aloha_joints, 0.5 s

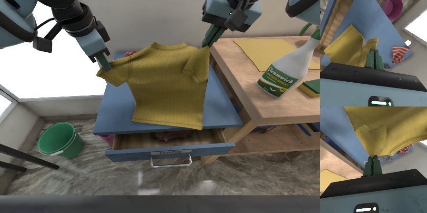R joints 134 35 -77 95 -92 90 -113, 587 -141 393, 37 16 -91, 6 98 20, 3. L joints 132 39 -81 103 90 -95 8, 546 168 342, 26 -5 -97, 80 57 18, 3. Torso joints 353. Base. Head 0 52. Camera 208 0 568, 62 0 -79, 0 -100 0
[2.303, 0.676, -1.408, 1.790, 1.570, -1.656, 0.147, 0.03, 2.333, 0.614, -1.343, 1.661, -1.609, 1.572, -1.976, 0.03, 0.353, 0.000, 0.000, 0.000, 0.000, 0.906]

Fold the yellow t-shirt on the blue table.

[2.391, 0.708, -1.326, 1.841, 1.764, -1.740, 0.215, 0.00, 2.407, 0.633, -1.239, 1.636, -1.363, 1.728, -1.950, 0.05, 0.354, 0.000, 0.000, 0.000, 0.000, 0.906]
